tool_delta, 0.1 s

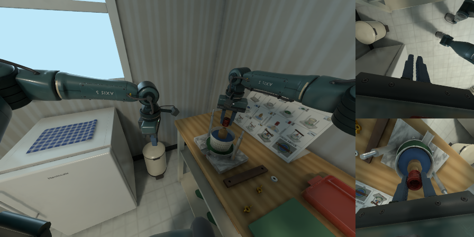R 229 329 454, -1 100 0, -93 -1 36, 29. L -93 349 345, 0 100 1, -1 1 -100, 8. Base. Head 10 34. Camera 1393, 0 57 83, 100 0 0

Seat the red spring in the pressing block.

R499500505501501500471 L500500500500500500501 B500500500
